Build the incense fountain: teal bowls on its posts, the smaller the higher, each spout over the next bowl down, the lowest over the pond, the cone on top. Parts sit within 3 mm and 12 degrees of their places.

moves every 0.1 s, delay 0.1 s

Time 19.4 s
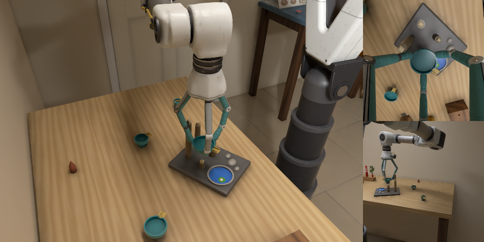C537 R513623387500600500590500456053t500467699i529517699m472516699e487550472

hold
R501504500
hold
hold
hold
R501501499
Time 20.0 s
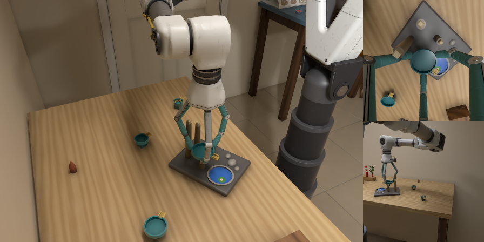C537 R513625388500600500590500456053t500467699i529517699m472516699e488551472

R500503499
R500505500
R500506500
R501507500
R501507499
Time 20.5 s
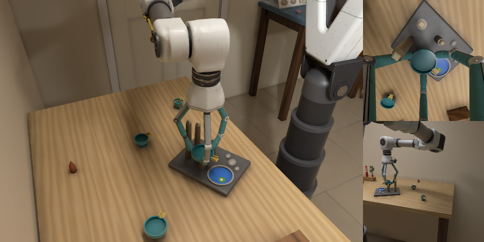C537 R513627388500600500590500456053t500467699i529517699m472516699e488552473

R501508499
R501507499
hold
Rt500506499i490496498m510495497
R502501499
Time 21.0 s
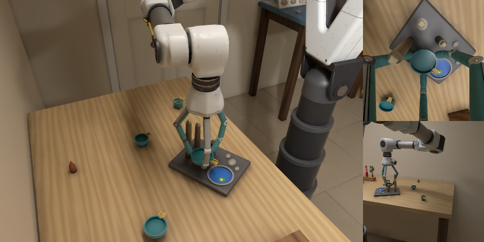C537 R513630388500600500590500456053t500468699i529517699m472516699e489554473

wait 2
Rt500507499i489495498m511494498
Rt500505499i491496498m508496498
R501499500t500502500i497499500m503499500
Rt500499500i501500500m499500500
Rt500499500i501501500m499501500
Rt500498500i502501500m499501500
Rt500497500i502501500m498501500
R501498499t500497500i502501500m498501500
R501491499t500497500i502501500m498501500
R501482499m498501500
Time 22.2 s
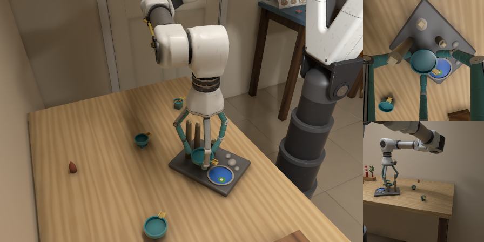C537 R513630388500600500590500456061t500463699i532518699m468518699e489554473

R500469496500499500500i501501500
R496461490500495500500
R488462476500484501500
R480470462500471501500m499501501
R472481449500457500500
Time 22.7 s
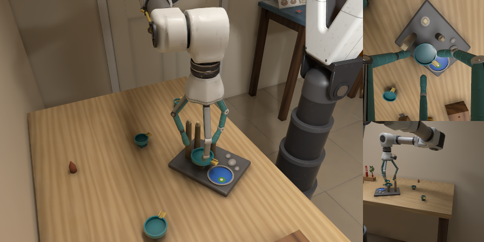C537 R510618384500600500593500464063t500462699i533519699m467519699e487547468

R468491442500446500500
R466499439500440500500
R465505438500437501500
R465510439499436501500
R466515440499437501500
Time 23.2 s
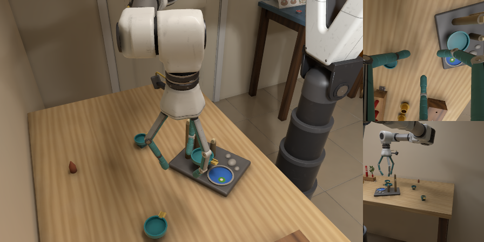C537 R496617360501600501591499541064t500462699i533519699m466520700e490542448

R469523446499444501500
R473529453499454501500
R481532467499468501500
R489530479499481501500
R495521490
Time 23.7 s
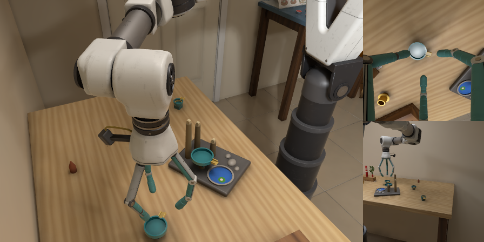C537 R486627344501600501554499584064t500462699i533519699m466520700e498544431

hold
hold
hold
hold
hold
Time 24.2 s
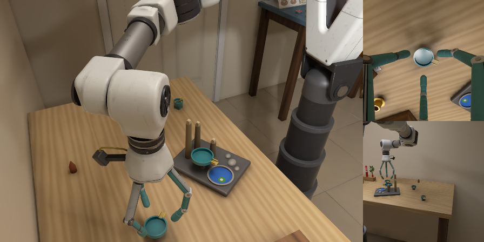C537 R485630342500600500551500586064t500462699i533519699m466520700e499545430

hold
hold
hold
R501500501
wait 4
R502504499t500502500i497498500m504498499
R502510499t500506499i492495499m509495498
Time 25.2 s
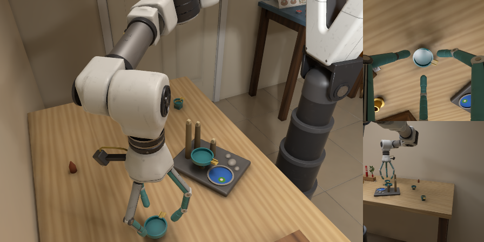C537 R485630343500600500551500586063t500462699i533519699m467519700e499545430

R502515498500501500500t500502500i498499500m503498499
R502516499t500500501m499500501
R501514499i503502501
R501511500t500502501i498499501m502499501
R501508500t500505500i496498500m504498500
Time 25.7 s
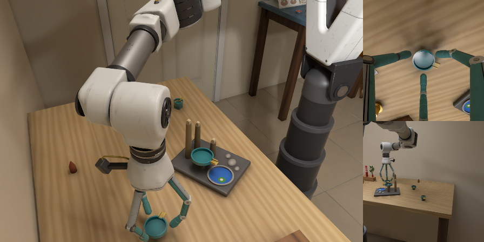C537 R485636342500600500552500585055t500466700i529517700m471517700e500548429

Rt500506500i496497500m505497500
Rt500504499i496498499m504498499
Rt500509498i489494497m511494497
R501497499t500511497i485492496m515491496
R501494499
R501486499i487493497m513492497
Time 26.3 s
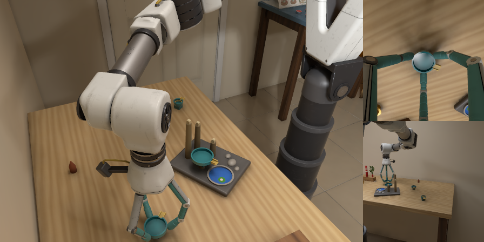C537 R485637342500600500552500586045t500472699i525514699m475514699e500549429

R502478500t500508498i488493497m512493497
R502472500i489493497
R501471500t500507498i489494497m511494497
R501478500
hold
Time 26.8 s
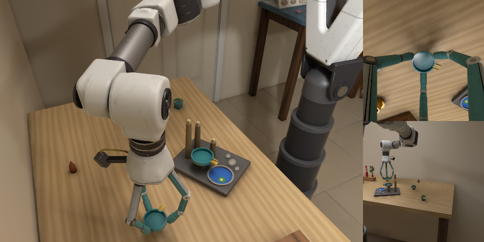C537 R485629342500600500552500586045t500472699i525514699m475515699e498544430

R502494500t500509499i488493497m513493497
Rt500510498i486492496m514492496
hold
Rt500509498i487493497m513492496
R501498500t500507498i489494497m511493497
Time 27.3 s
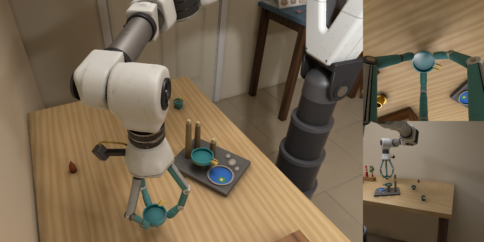C537 R485627342500600500552500585045t500472699i525514699m475514699e498544430

R503492504500498501500m511494497
R507486509500494501500t500507499
R514478521500482500500t500508499i488494497m512493497
R521474532500468500500t500509499i487493497m513492497
R524475538500454500500t500509498m513493497
R525477539500444500500t500508498i489494497m512494497
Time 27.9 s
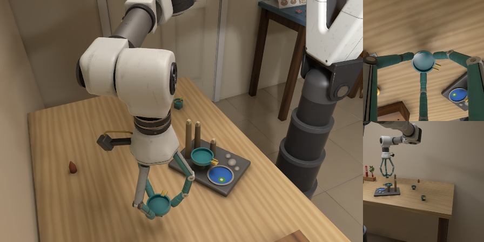C537 R489621349499600500534501594045t500472699i525514699m475514699e493540440

R524480538501439500500t500506499i491495498m510495498
R524482536501437500500t500505499i492496498m508495498
R523484535501436500500t500504499
R523485535501436500500i493497499m507496498
R523485535501436499500
